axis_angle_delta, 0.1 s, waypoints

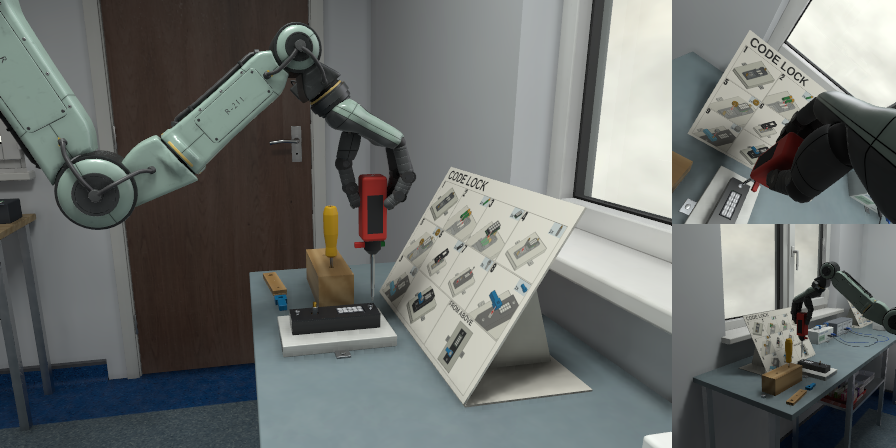R 649 -109 242, 1 0 -100, 93 -36 0, 36, tips 20 29 148, 28 83 150, 5 83 150, -16 76 146. Base. Camera 193 -800 398, 47 85 -24, 87 -49 -1

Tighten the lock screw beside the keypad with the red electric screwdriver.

position: -0.1 0.0 -0.4; gripper: 2.1; thumb: 0.4 3.7 -1.3; index: -0.1 -2.6 -0.8; middle: 0.1 -1.3 -0.4; ring: 0.0 0.0 0.0
base: 0.0 0.0 0.0
